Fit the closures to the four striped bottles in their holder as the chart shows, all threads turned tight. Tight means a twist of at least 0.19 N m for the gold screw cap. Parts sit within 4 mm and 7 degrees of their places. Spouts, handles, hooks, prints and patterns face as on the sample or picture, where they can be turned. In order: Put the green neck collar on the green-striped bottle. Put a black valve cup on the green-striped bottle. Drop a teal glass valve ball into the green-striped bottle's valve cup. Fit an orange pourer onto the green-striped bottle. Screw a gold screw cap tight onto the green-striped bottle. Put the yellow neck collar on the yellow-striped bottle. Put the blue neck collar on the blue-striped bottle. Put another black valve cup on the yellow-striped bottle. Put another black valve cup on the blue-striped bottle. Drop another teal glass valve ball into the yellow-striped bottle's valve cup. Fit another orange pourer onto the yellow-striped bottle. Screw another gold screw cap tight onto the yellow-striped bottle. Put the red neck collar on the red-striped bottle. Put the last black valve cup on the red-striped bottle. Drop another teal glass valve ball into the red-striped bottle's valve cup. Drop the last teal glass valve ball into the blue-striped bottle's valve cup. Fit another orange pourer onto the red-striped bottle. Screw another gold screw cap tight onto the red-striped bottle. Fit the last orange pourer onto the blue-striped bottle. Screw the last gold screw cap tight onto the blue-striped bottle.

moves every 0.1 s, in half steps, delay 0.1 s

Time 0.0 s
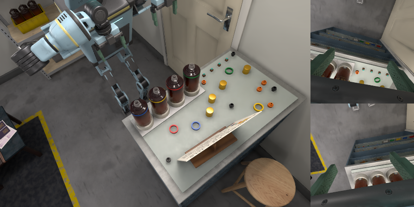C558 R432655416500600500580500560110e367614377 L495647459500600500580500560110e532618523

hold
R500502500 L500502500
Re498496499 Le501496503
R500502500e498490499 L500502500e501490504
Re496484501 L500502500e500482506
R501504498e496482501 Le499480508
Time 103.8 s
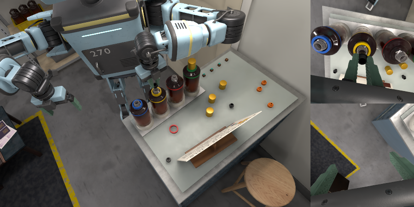C558 R388656341500600500599500512110e315603367 L479661370500600499586501551017e553616393

L502514501
L502510501
L500510500
L500510500
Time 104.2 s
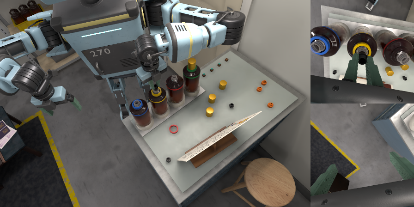C558 R387656341500600500599500512110e315603367 L479663369500600499586501551017e553617393

hold
hold
hold
L500512500
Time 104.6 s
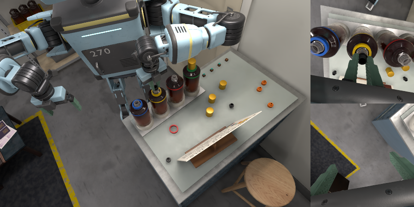C558 R387656341500600500599500512110e315603367 L479665369500600499586501551017e553618393

L500524500
L500530500
L502532501
L502534501
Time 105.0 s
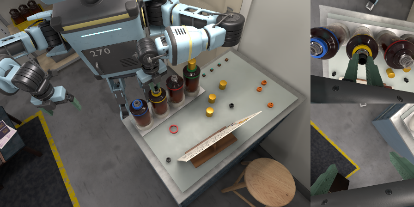C558 R387656341500600500599500512110e315603367 L479667370500600499586501551017e553619393

hold
L502520501
L502506501
L502502501
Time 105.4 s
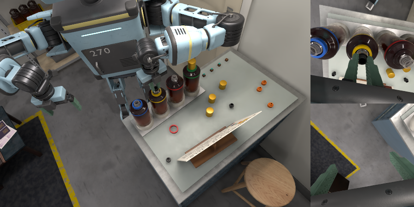C558 R387656341500600501599500512110e315603367 L479667370500600499586501551017e553619393

hold
hold
hold
L500502500500500500512
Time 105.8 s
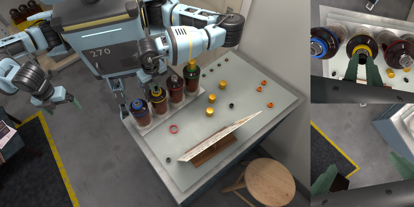C558 R387656341500600500599500512110e315603367 L479667370499600499586501551017e553619393

hold
L500500500
hold
hold
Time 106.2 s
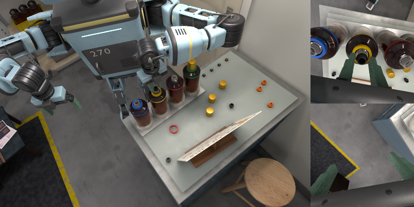C558 R387656341500600500599500512110e315603367 L479667370499600499586501551029e553619393

hold
L500498500
L500486500
L499474496500502500503
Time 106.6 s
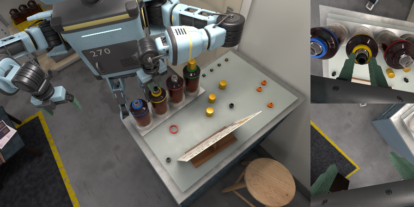C558 R387656341500600500599500512110e315603367 L479667370500600499586501551029e553619393

L493472483500512500500
L486476468501526498500
L482494454501534498500
L482512447500536500500
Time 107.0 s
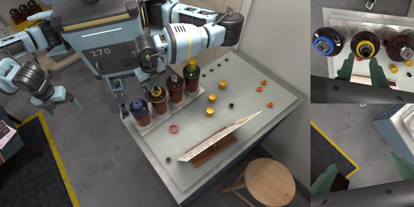C558 R388656341500600500599500512110e315603367 L478662367500600499589501546032e551617390

L484522446500536500500e477510475
L486524447500538500500e476508477
L489528446500538500500
L492532449500536500500
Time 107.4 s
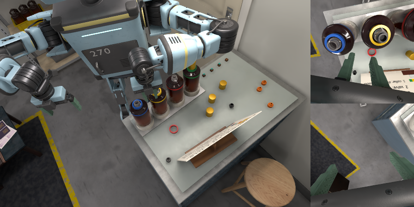C558 R388656341500600500599500512110e315603367 L474665354500600500599500516032e545619385

L494530447499538502500
L497528446497538501500
L498530449498536499500
L502532450500538500500
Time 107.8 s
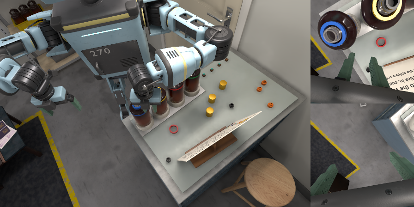C558 R387656341500600500599500512110e315603367 L473671343499600500599501488032e541623380

L505532447500538500500
L507530448498536499500
L510530451498538499500
L512532451500538500500
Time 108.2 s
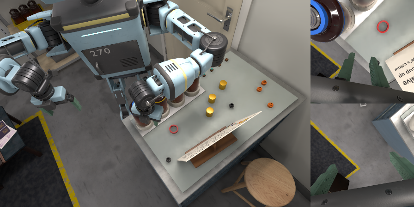C558 R387656341500600500599500512110e315603367 L473678332500600500592500461032e536627377

L514534452500538500500e485510489
L517536451498538499500e485508489
L518536453498538499500
L521534456500538500500
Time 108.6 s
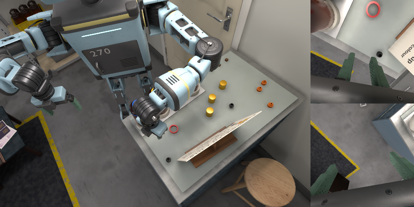C558 R387656341500600501599500512110e315603367 L476685321500600500578500437032e533629375

L522538459500538500500
L522540461498538499500
L521542463498538499500
L520544467499536502500
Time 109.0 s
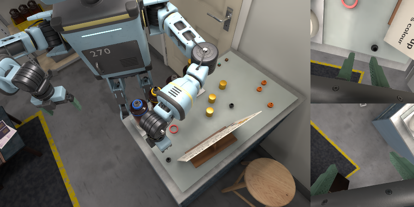C558 R387656341500600500599500512110e315603367 L481693312500600500557500418032e529633373

L520548471500536500500
L517552474498536499500
L513552481498524499500
L510548489500512500500
